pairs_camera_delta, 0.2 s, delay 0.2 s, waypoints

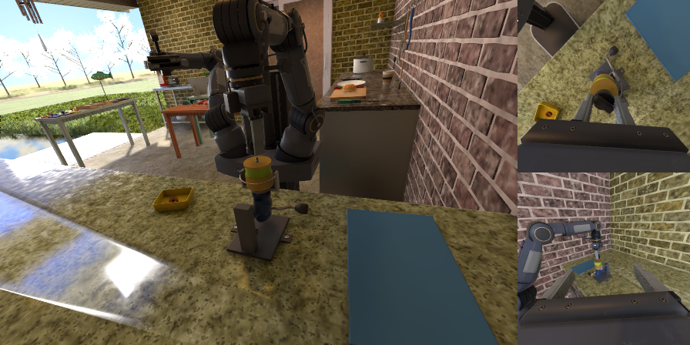R -308 -369 799, 48 42 -77, -88 26 -40, 110. L -8 -58 495, 12 89 44, 38 37 -85, 37. Base. Camera 385, -11 -89 -45

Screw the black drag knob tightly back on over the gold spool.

R: position x=+0 y=+0 z=+0 rotation rx=+0.0 ry=+0.0 rz=+0.1 | L: position x=+2 y=+7 z=+3 rotation rx=-0.1 ry=-0.1 rz=+0.2 grip=-10 | base forward=+1 left=+0 turn_left=-0.1
